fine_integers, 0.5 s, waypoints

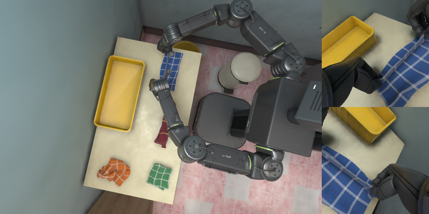R 590 -228 31, -41 -1 -91, 91 4 -41, 0, tips 12 32 103, 18 38 104, 3 37 105, -11 38 103, -23 40 91. L 575 -44 33, -42 -16 -89, -91 10 41, 0, tips 12 -28 104, 16 -39 105, 3 -36 105, -11 -38 102, -23 -40 92. Base. Camera 521 147 995, 2 -7 -100, -96 -27 0
58996,-22806,3092,-19471,-20288,4374,0,1217,3241,10268,1774,3825,10405,310,3660,10471,-1055,3774,10258,-2269,3975,9122,57521,-4437,3294,18466,-19675,-2484,0,1241,-2841,10393,1598,-3950,10452,291,-3604,10459,-1081,-3820,10202,-2332,-3955,9217,0,0,0

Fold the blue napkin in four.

59670,-22860,2267,-19173,-19951,4960,0,1601,5459,9170,1531,2340,9568,398,3054,10104,-1053,3820,10254,-2260,3973,9122,58133,-4408,2512,18344,-19393,-3360,0,1407,-4003,9987,1627,-3078,10140,352,-3459,10381,-1070,-3918,10212,-2324,-3952,9216,54,0,0
